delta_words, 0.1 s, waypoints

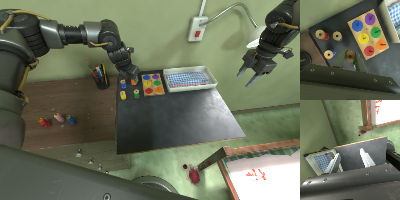R 437 401 440, 0 100 0, 14 0 -99, 60. L -91 482 530, 18 94 29, 85 0 -53, 29. Base. Camera 563, 0 78 62, 100 0 0

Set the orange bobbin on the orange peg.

R right 1 tipaway 0 L right 31 up 23 near 4 tipaway 0 close 29 B501500500
